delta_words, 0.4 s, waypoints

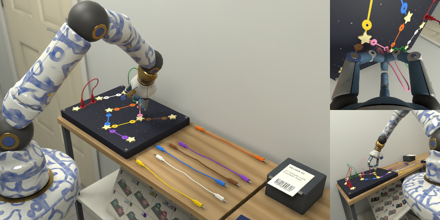R -107 696 1292, -21 82 53, -23 -57 79, 2, tips 0 -10 131, 8 3 132, -8 3 132. Base. Camera 788, -1 50 87, 100 2 0

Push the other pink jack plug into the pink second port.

R down 4 tipaway 0 close 2t500501500i494499497m504499497 B500500500
